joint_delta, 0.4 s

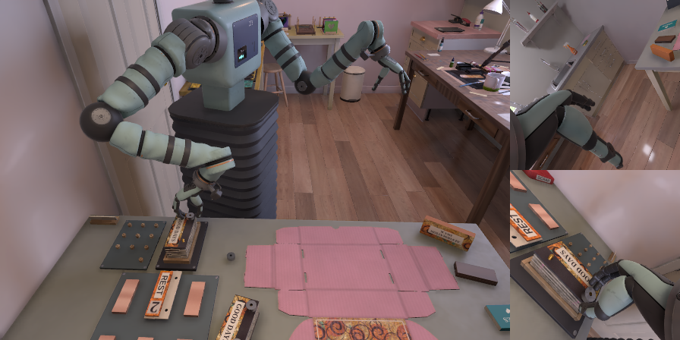R joints -28 67 -20 125 98 -129 -121, 69 -431 900, 0 0 -100, -93 -38 0, 32, tips 13 17 104, 20 62 105, 5 62 106. L joints 37 -1 6 104 41 -128 49, 525 183 1116, 0 0 -100, -100 0 0, 81, tips 13 10 103, 18 -89 104, 3 -90 105. Torso joints 402. Base. Camera 527 -976 1519, -34 75 -57, 92 40 -3

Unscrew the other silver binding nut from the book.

R452501620404666643639501t500500500m500500500 L501499501501501497501500 T499
